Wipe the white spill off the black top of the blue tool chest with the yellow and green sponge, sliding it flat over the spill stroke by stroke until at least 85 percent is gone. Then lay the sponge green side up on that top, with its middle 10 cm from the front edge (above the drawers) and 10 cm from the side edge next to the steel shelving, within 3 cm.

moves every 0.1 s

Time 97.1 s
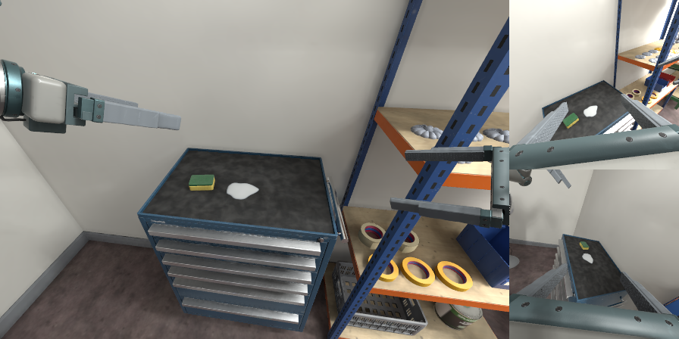C536 R575570338431539561554472579128e638619263 L453539348554546570580496441128e350561298

R500499499 L500499499
L500506504499498500500
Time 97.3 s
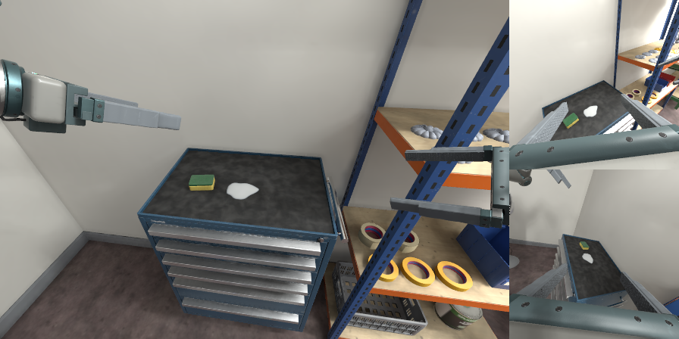C536 R575570338431539561554472579128e638619263 L453539348554546570580496441128e350561298

L499517512498496501500
L498531522497493502500
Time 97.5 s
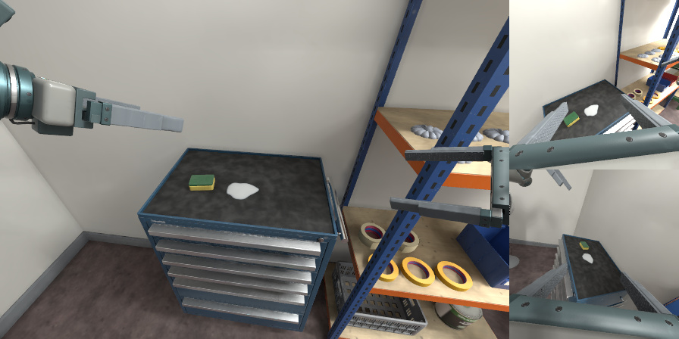C536 R575570338431539561554472579128e638619263 L453543350552547571582495443128e351562299

L496542531495491502500
L496549536494489503500
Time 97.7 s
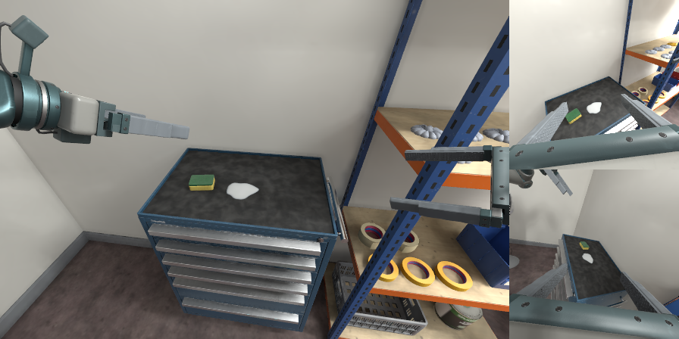C536 R575570338431539561554472579128e638619263 L452550356548550572585495448128e351564300

L496552538494488503500
L496553538494487503500
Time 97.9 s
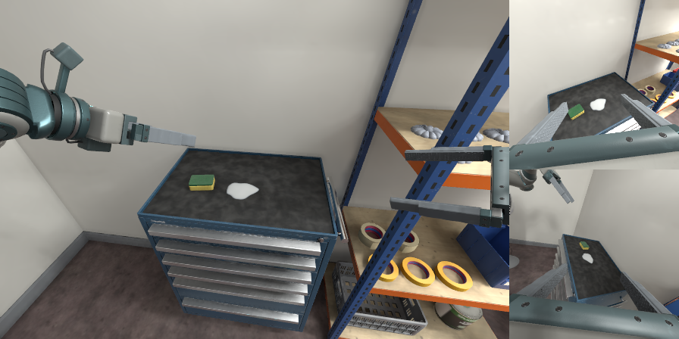C536 R575570338431539561554473579128e638619263 L452559362542553574588494454128e353568302

L496553538494487503500
R500499498 L495553538494487503500
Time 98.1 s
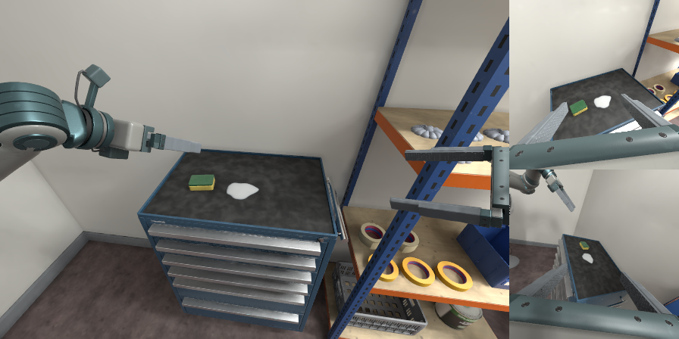C536 R575570338431539561554473579128e638619263 L451568369535557574592494461128e355572304

L495553538494488503500
L495553538494488503500
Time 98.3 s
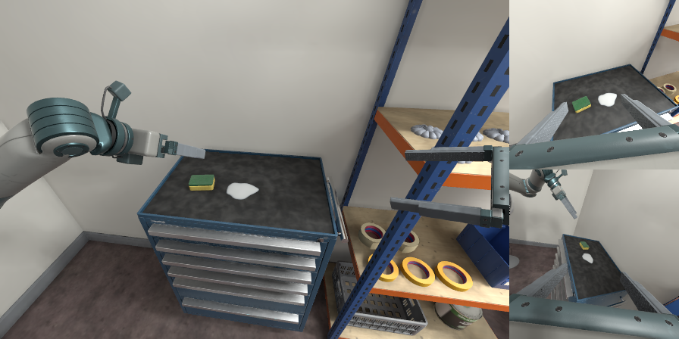C536 R575570338431539561554472579128e638619263 L450577376529560574594494467128e358577306

L496553538494488503500
L496552538495487503500e523531516
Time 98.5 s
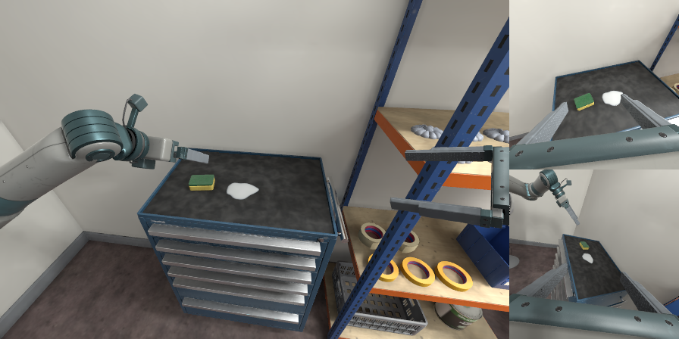C536 R575570338431539561554472579128e638619263 L450586382523563574596495474128e361581309

L495553538495487503500
L495553538494487503500
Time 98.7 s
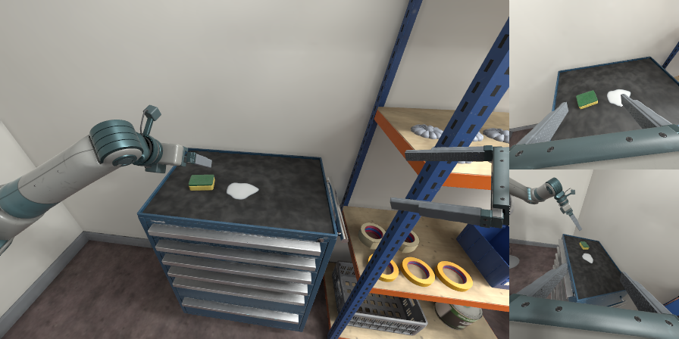C536 R575570338431539561554473579128e638619263 L449595389517566573598496481128e365586311

L495552538494487503500
L496552537494488503500
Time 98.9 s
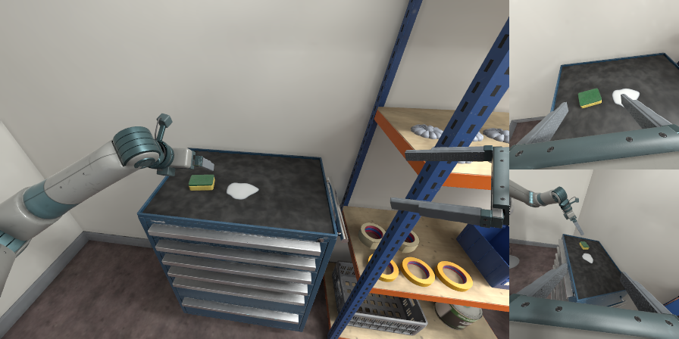C536 R575570338431539561554472579128e638619263 L448604396510569571599497489128e369590314

L496552537495488503500
L496546533495489503500
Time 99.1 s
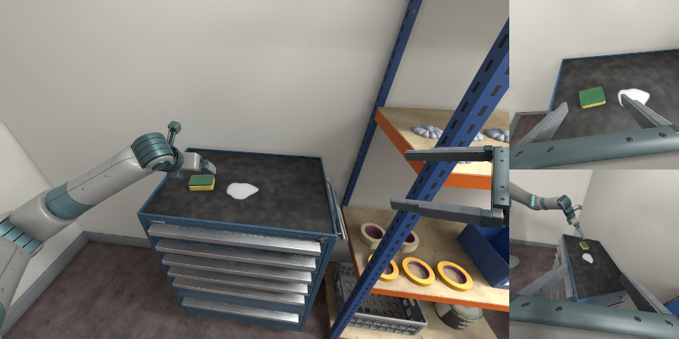C536 R575570338431539561554472579128e638619263 L448613402504572570600498495128e374594316

L496538527496491502500
L497525518498494502500
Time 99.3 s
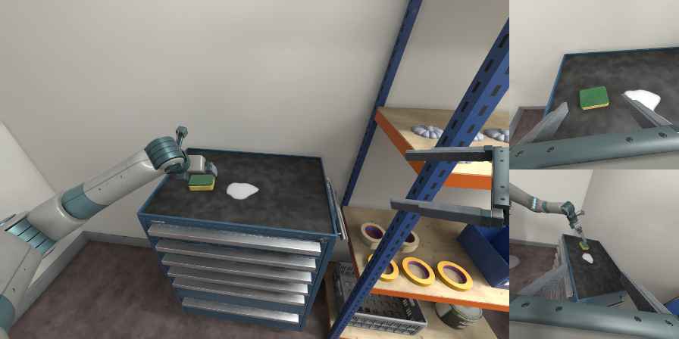C536 R575570338431539561554473579128e638619263 L447620406500574568600499500128e377596318

L498513509499496501500
hold
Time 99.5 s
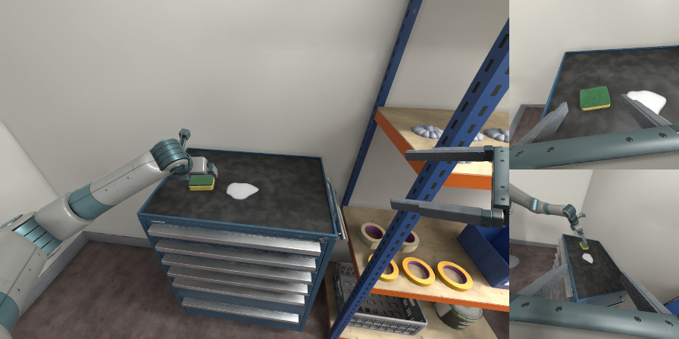C536 R575570338431539561554473579128e638619263 L447622408498574567600500503128e379597319

hold
hold
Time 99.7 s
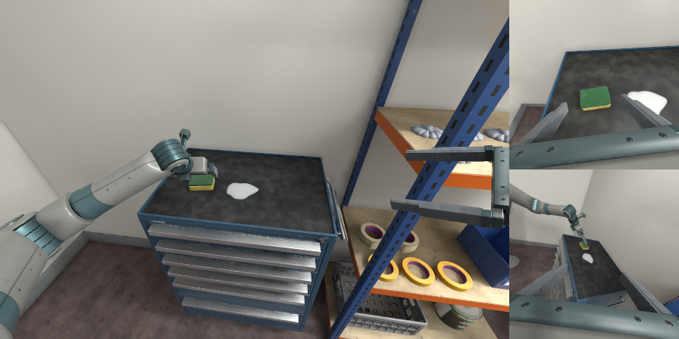C536 R575570338431539561554472579128e638619263 L447622408498574567600500503128e380598319

hold
hold
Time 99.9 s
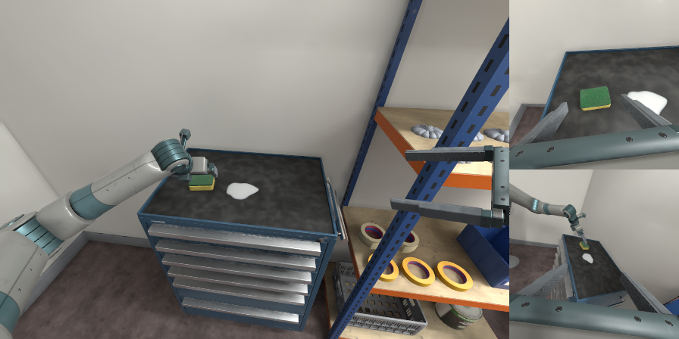C536 R575570338431539561554472579128e638619263 L447622408498574567600500503128e380598319

hold
L500498498
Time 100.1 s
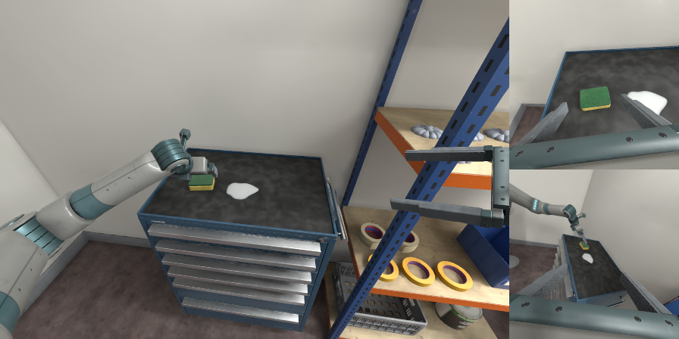C536 R575570338431539561554473579128e638619263 L447622408498574567600500503128e380598319

L500497498
hold
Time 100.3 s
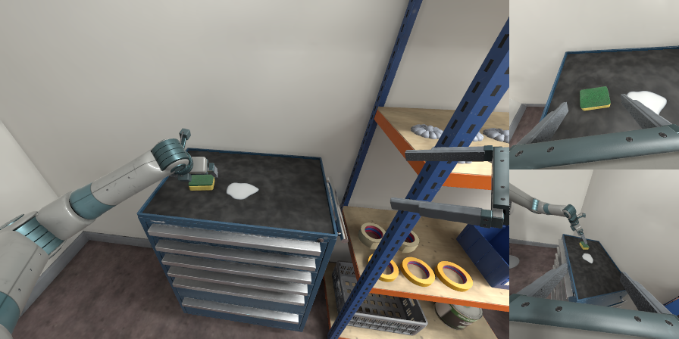C536 R575570338431539561554473579128e638619263 L447622408498574567600500503128e380597319

hold
hold
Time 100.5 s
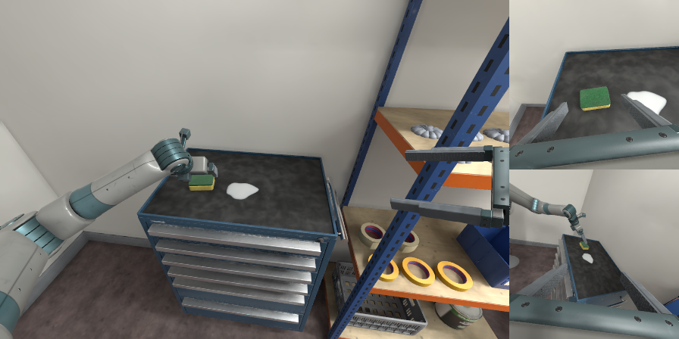C536 R575570338431539561554473579128e638619263 L447621408498574567600500503128e380597319

L499510507500500500496
L498522516500500500491
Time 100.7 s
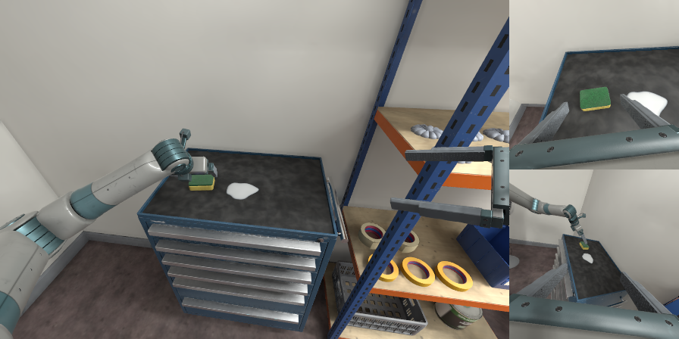C536 R575570338431539561554472579128e638619263 L447623409498574567600500503119e380598319

L497533523
L497536526500500500497
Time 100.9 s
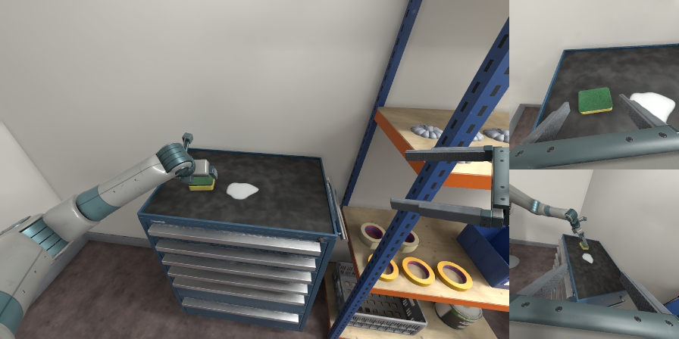C536 R575570338431539561554473579128e638619263 L446629414498574567600500503116e381599319

L497535525
L497531522e512515500
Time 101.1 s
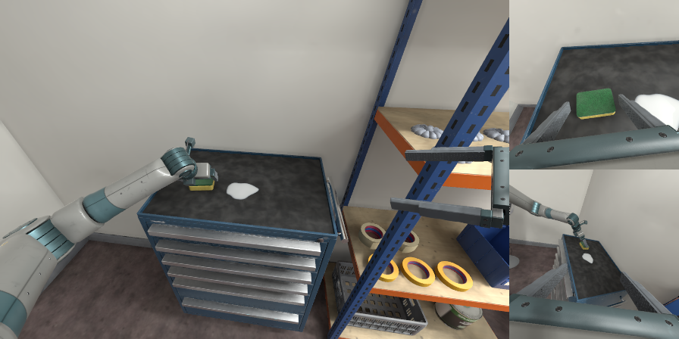C536 R575570338431539561554473579128e638619263 L446635418498574567600500503116e383601319

L498520515
hold
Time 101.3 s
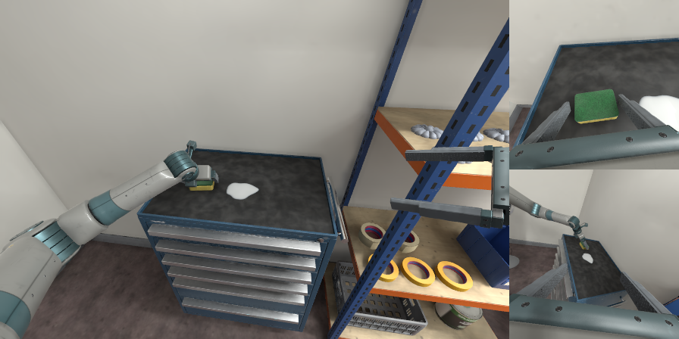C536 R575570338431539561554473579128e638619263 L446639421498574567600500503116e385604319

hold
L500500499501500500469
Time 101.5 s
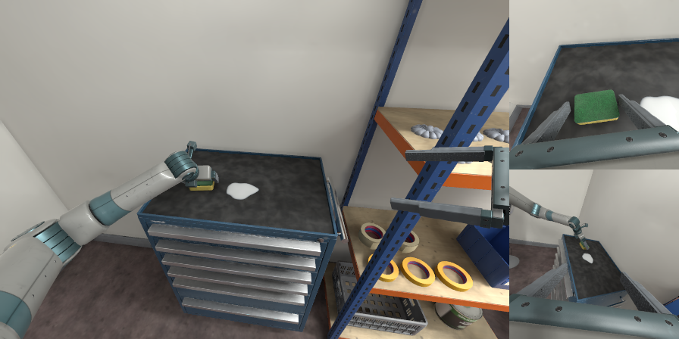C536 R575570338431539561554472579128e638619263 L446639421498574567600500503113e385604319

hold
hold
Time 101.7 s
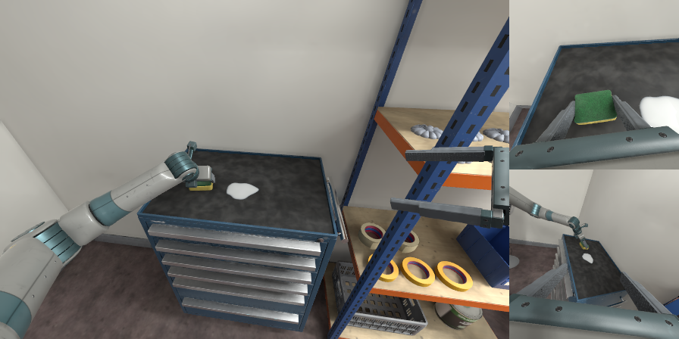C536 R575570338431539561554472579128e638619263 L446639421498574567600500503086e385604319

hold
hold
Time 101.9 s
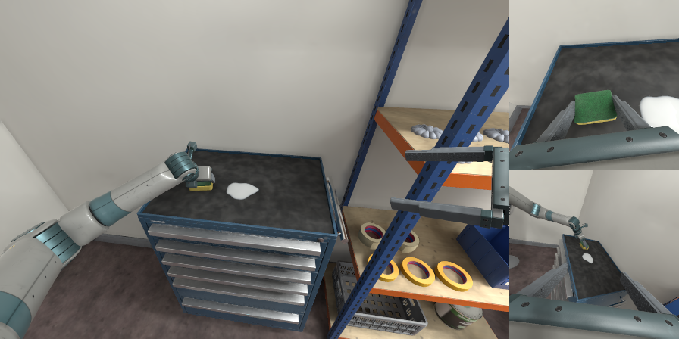C536 R575570338431539561554472579128e638619263 L446639421498574567600500503086e385604319

hold
L505489494500502500500
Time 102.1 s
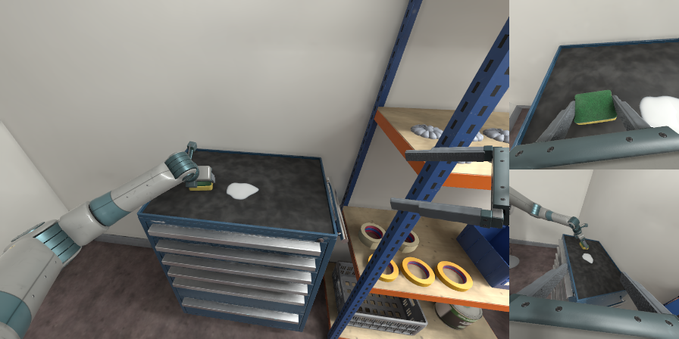C536 R575570338431539561554473579128e638619263 L446639421498574567600500503086e385604319

L513480488500504500500
L526477477500506500500
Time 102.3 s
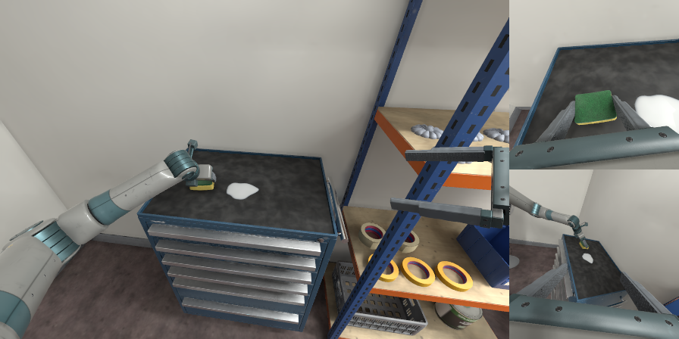C536 R575570338431539561554473579128e638619263 L448636419499574568600500501086e385604319

L536483468500508500500
L544492461500508500500
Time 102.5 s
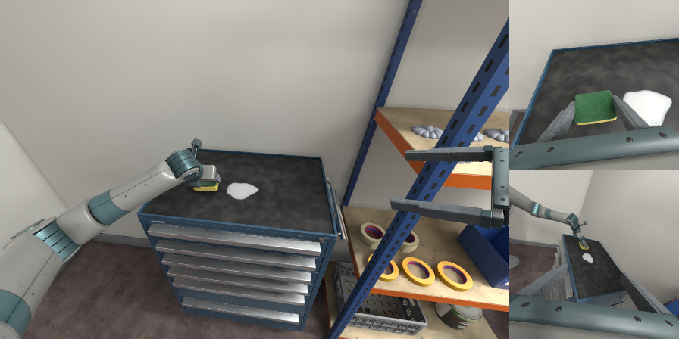C536 R575570338431539561554473579128e638619263 L455633413503574568600500496086e385603320

L547498459500508500500
L548502458500508500500
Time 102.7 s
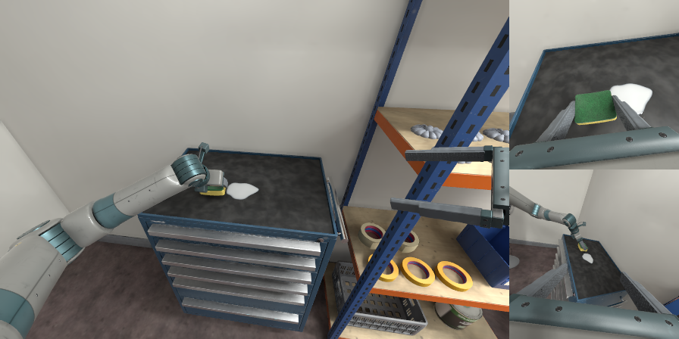C536 R575570338431539561554473579128e638619263 L463633406506574567600501491086e387604320

L546503459500508500500
L539502465499507499500
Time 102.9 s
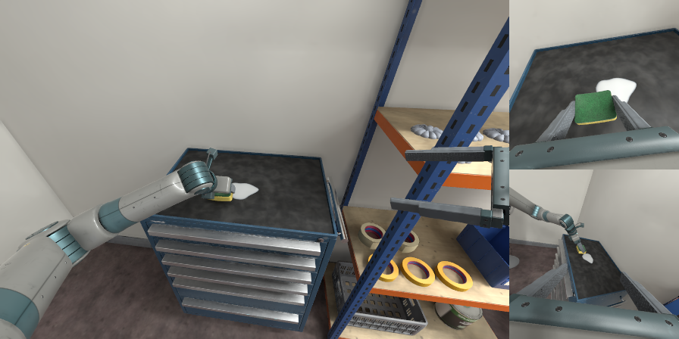C536 R575570338431539561554473579128e638619263 L471633400509573567599501487086e389606321

L531502472499506499500
L518501483
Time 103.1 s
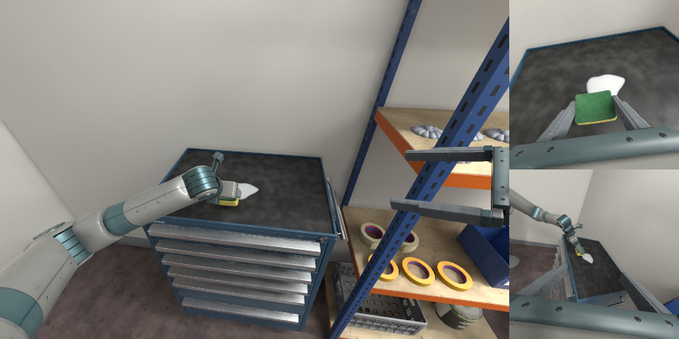C536 R575570338431539561554473579128e638619263 L475634395511574567599500484086e391608322

hold
hold
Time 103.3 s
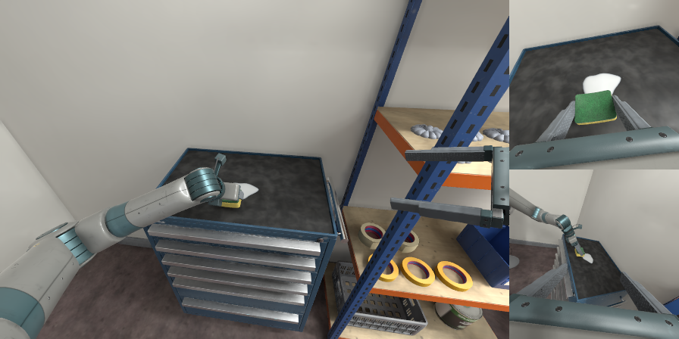C536 R575570338431539561554473579128e638619263 L477634394512574566599500483086e392608322

hold
hold
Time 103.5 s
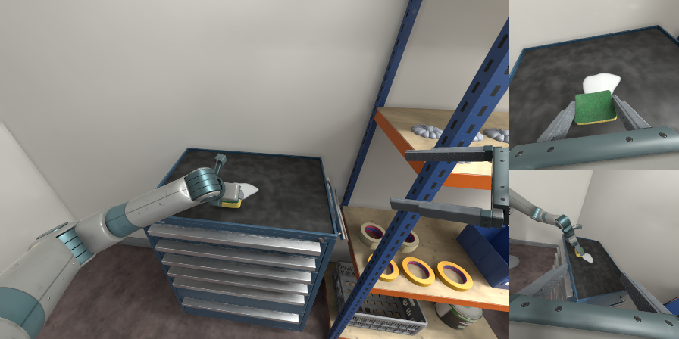C536 R575570338431539561554473579128e638619263 L477634394512574566598500483086e392608322

L499509500
L500518504
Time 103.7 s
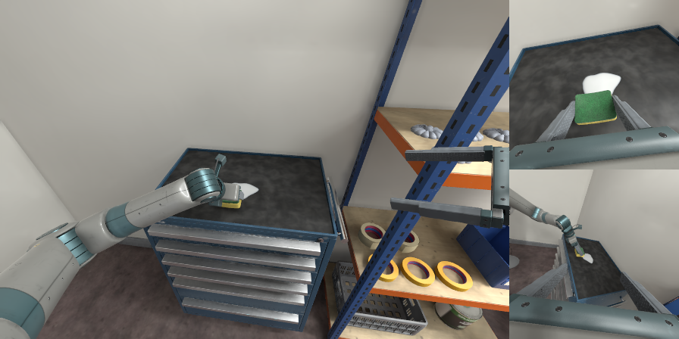C536 R575570338431539561554473579128e638619263 L477636394512574566599500483086e392608322

L502519516e508509499
L505512530e515504506
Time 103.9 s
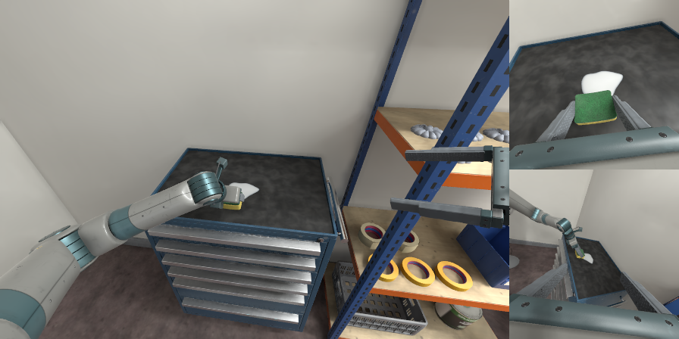C536 R575570338431539561554472579128e638619263 L477639397512574566598500483086e393610321

L507505543e520499512
L508502549
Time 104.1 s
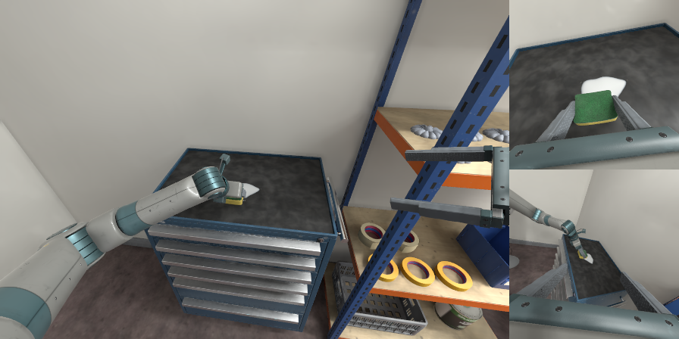C536 R575570338431539561554472579128e638619263 L479640405512574566599500483086e396610323

L508501553
L509501554
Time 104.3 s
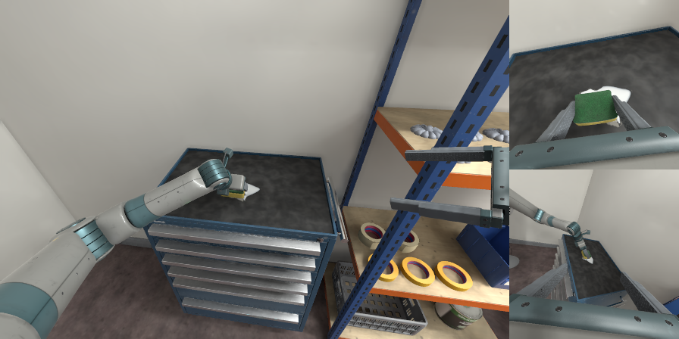C536 R575570338431539561554473579128e638619263 L480640414512574566598500483086e400609326

L509500554
L512500551
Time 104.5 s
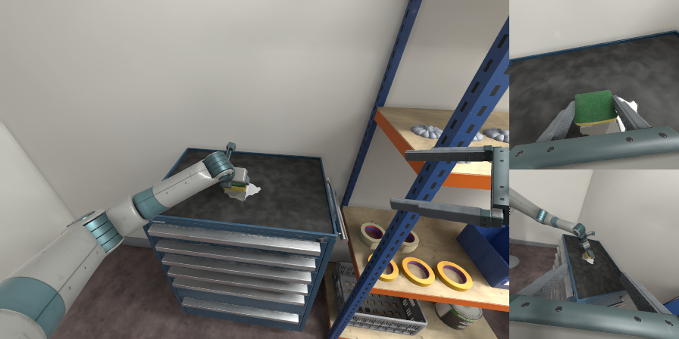C536 R575570338431539561554473579128e638619263 L482640423512574566598500483086e405606329

L524500537501500500500
L536500520
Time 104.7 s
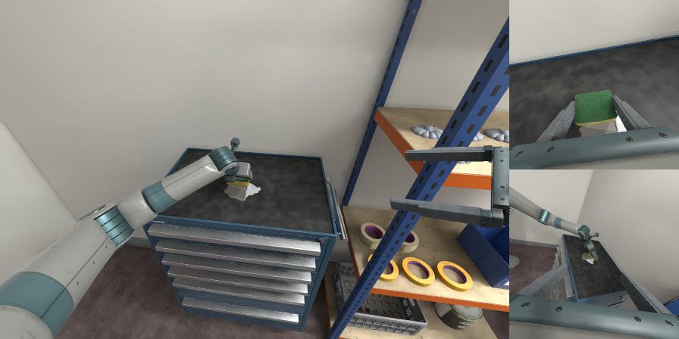C536 R575570338431539561554472579128e638619263 L486640429512574566599500483086e410604332

L543500499
L541499483
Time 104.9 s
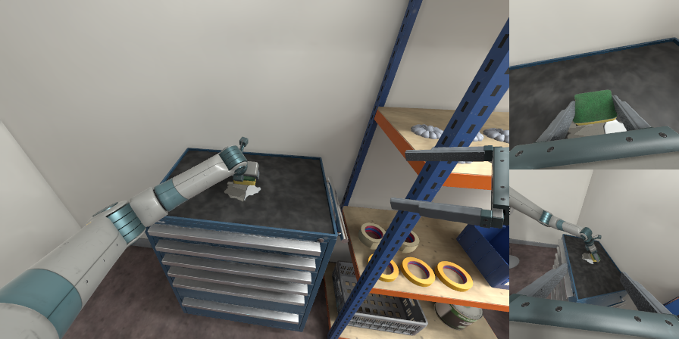C536 R575570338431539561554473579128e638619263 L493640429511574566599500483086e417604334

L526500466
L510500454e494516490
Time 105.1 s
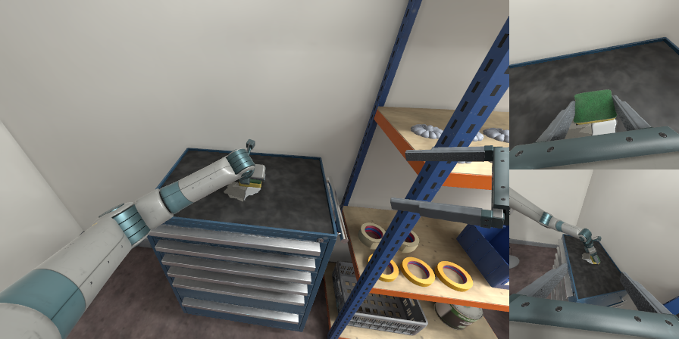C536 R575570338431539561554473579128e638619263 L497640424511574567599500483086e419605334

L496501446
L491501444
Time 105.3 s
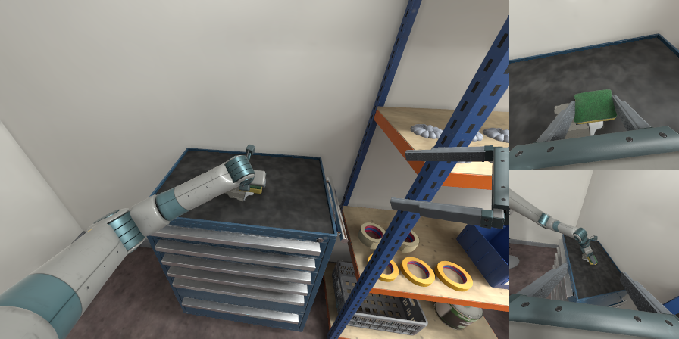C536 R575570338431539561554473579128e638619263 L497640415512573567599500483086e416608332

L489501443
L489501444
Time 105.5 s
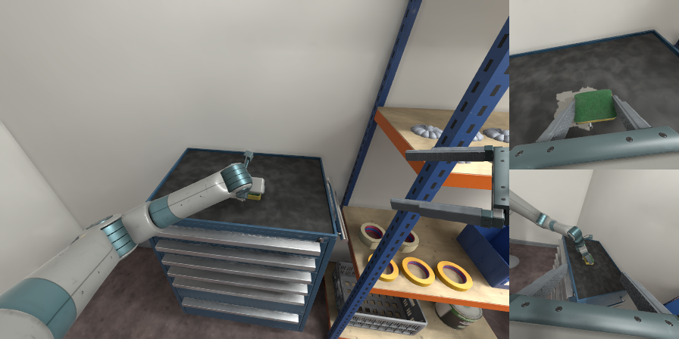C536 R575570338431539561554472579128e638619263 L495640406512573567599500483086e412611329

L490497447
L491492453
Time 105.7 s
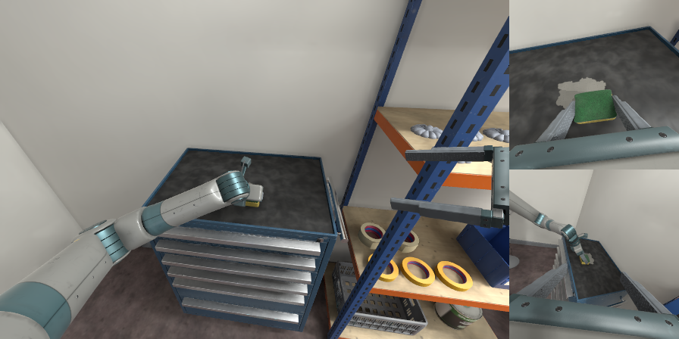C536 R575570338431539561554473579128e638619263 L494639397512573567598500483086e409612327

L494484466
L496478479
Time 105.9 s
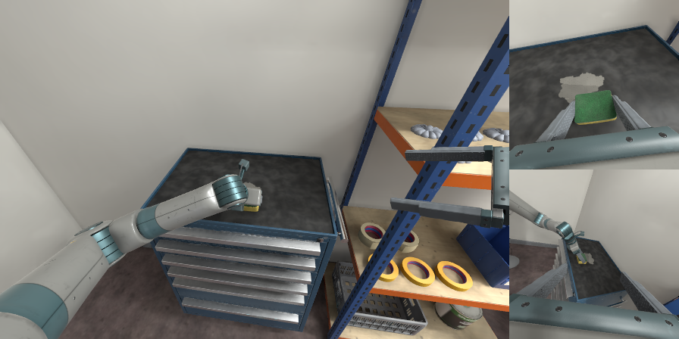C536 R575570338431539561554473579128e638619263 L493637392512573567598500483086e407613326

L498480490
hold
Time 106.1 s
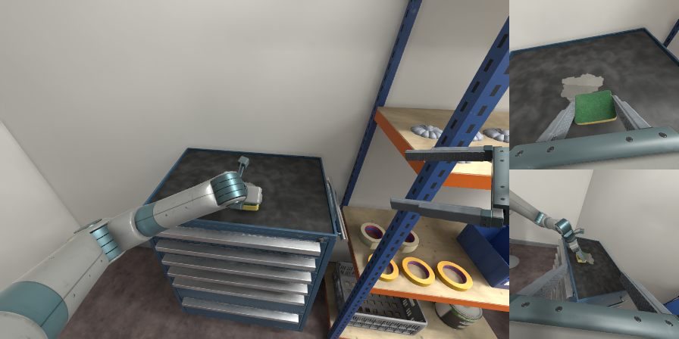C536 R575570338431539561554473579128e638619263 L493633391512574567598500483086e407611327

hold
hold
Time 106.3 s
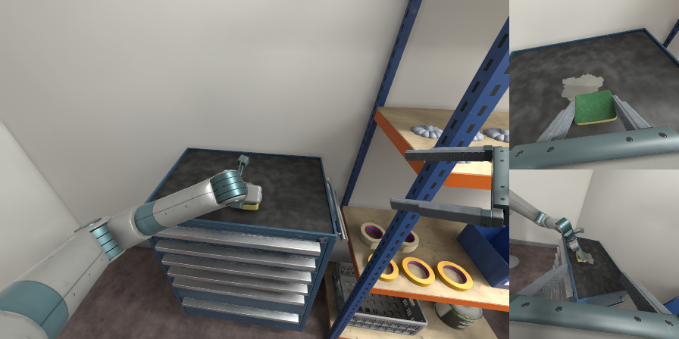C536 R575570338431539561554473579128e638619263 L493633391512574567599500483086e407611327

hold
L515498497500503500500e514503503
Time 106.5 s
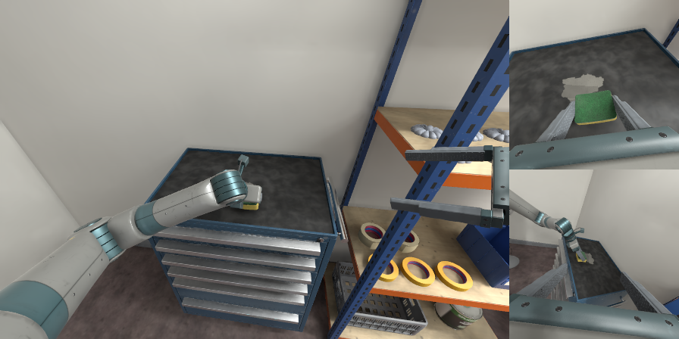C536 R575570338431539561554473579128e638619263 L493633391512574566599500483086e407611327

L532498495500505500500
L551498493500508500500
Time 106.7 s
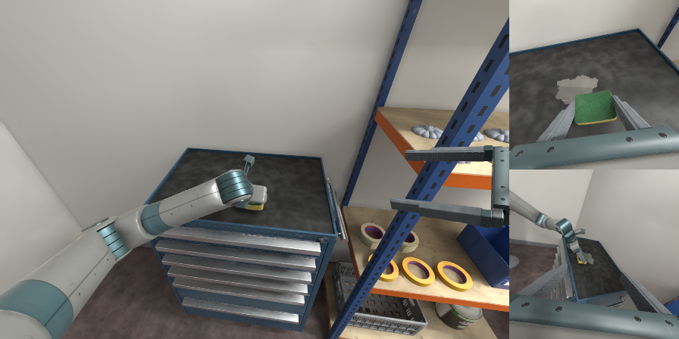C536 R575570338431539561554472579128e638619263 L499633390514574566598500479086e410611328

L562498492500510500500
L569497491500511500500
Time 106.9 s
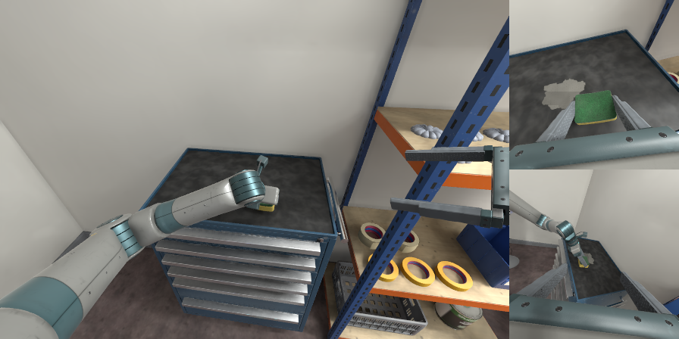C536 R575570338431539561554473579128e638619263 L510633389518574565596500474086e417611330

L571497490500511500500e553499511
L571496490500511500500e554499508
